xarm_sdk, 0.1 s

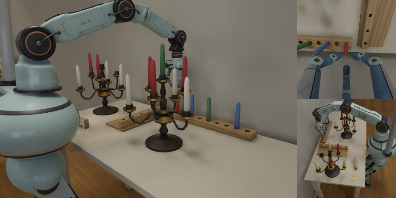R 662 -97 911, -1 -1 -100, 46 89 -1, 34, tips 0 -25 146, 22 12 147, -22 12 147. Base. Camera -286 -898 1172, 65 71 -26, 73 -68 -3
arm.set_servo_cartesian([662.0, -97.5, 911.3, -179.4, -0.2, 152.6])
arm.set_gripper_position(202)
arm.move_thumb(0.0, -25.1, 146.2)
arm.move_index(21.5, 12.2, 146.5)
arm.move_middle(-21.5, 12.2, 146.7)
base.move(0.0, 0.0, 0.0)

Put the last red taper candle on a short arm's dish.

arm.set_servo_cartesian([662.2, -98.5, 903.3, -179.3, 0.1, 152.5])
arm.set_gripper_position(204)
arm.move_thumb(0.0, -25.2, 146.2)
arm.move_index(22.0, 12.1, 145.9)
arm.move_middle(-21.5, 12.1, 146.8)
base.move(0.0, -0.1, 0.0)
